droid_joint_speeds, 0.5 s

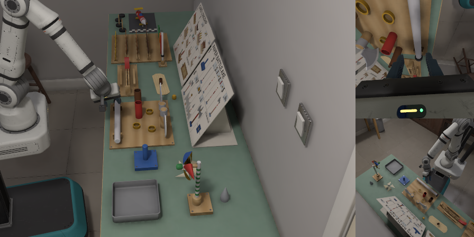R joints 26 13 133 -129 -44 30, 446 -58 128, 27 46 -85, -96 17 -22, 46. Torso joints 397. Base. Camera 309 -1521 1167, 22 76 -61, 96 -27 1

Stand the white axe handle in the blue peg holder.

[-0.08, 0.43, -0.07, 0.35, -0.06, -0.35, 0.58, 0.000, 0.000, 0.000, 0.000]
